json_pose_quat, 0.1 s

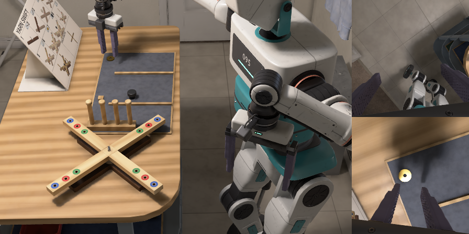R 413 -645 62, 0 1 -100, -65 76 1, 45. L 309 390 321, 0 0 -100, 67 -74 0, 128. Base. Camera 789 1193 1287, -25 -72 -65, -94 35 -3
{"right": {"position": [0.413, -0.645, 0.062], "rotation": [0.001, 0.348, -0.938, -0.005], "gripper": 0.045}, "left": {"position": [0.309, 0.390, 0.321], "rotation": [0.000, 0.933, 0.360, 0.002], "gripper": 0.128}, "base": [0.000, 0.000, 0.000]}

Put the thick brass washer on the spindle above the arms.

{"right": {"position": [0.409, -0.666, 0.055], "rotation": [0.002, 0.354, -0.935, 0.000]}, "left": {"position": [0.310, 0.391, 0.321]}}
